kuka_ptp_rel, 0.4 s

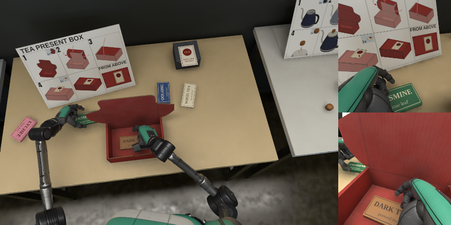R joints 44 15 -37 116 24 -80 60, 531 51 840, 0 56 -83, 100 1 1, 51, tips 12 1 124, 15 91 125, 6 43 74, -10 40 66, -21 39 59. L joints 48 33 -5 85 56 -72 22, 666 276 835, 7 -56 -83, -99 -12 0, 48, tips 15 -3 125, 16 -89 125, 6 -43 75, -10 -40 66, -22 -39 60. Torso joints 148. Base. Camera 190 -62 1898, 39 -4 -92, -12 -99 0

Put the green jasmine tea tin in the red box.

R: PTP_REL {A1 7.02, A2 0.74, A3 3.65, A4 2.24, A5 6.51, A6 -7.33, A7 -2.40}
R: GRIP(49.7)
R: SET_thumb({thumb_x 2.7, thumb_y 0.6, thumb_z 0.0})
L: PTP_REL {A1 -0.94, A2 -0.68, A3 -0.48, A4 -1.47, A5 -0.55, A6 1.73, A7 -0.87}
L: GRIP(33.4)
L: SET_thumb({thumb_x 0.0, thumb_y -6.2, thumb_z 0.0})
L: SET_index({index_x 0.0, index_y 8.9, index_z 0.0})
